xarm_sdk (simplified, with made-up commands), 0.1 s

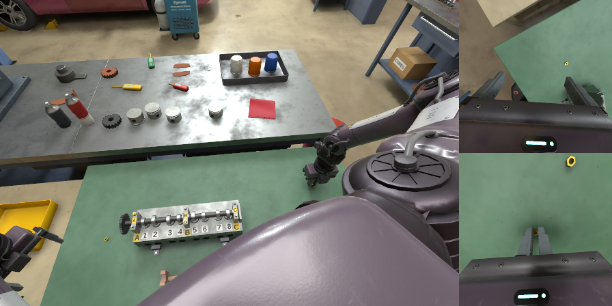R 242 -559 20, 0 0 -100, -50 -87 0, 9. L 480 304 182, 0 0 -100, 50 -87 0, 110. Base. Head -36 54. Camera 114 -46 792, 47 -34 -81, -59 -81 0
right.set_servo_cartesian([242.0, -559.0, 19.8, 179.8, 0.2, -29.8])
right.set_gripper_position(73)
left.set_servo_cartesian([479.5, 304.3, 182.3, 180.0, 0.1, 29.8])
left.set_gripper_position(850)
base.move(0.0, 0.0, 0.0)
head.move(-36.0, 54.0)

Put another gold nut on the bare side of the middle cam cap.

right.set_servo_cartesian([248.3, -540.5, 39.7, 179.9, 0.3, -26.8])
right.set_gripper_position(0)
left.set_servo_cartesian([479.5, 304.5, 182.3, 179.8, 0.2, 29.8])
base.move(-0.1, -0.1, 0.0)
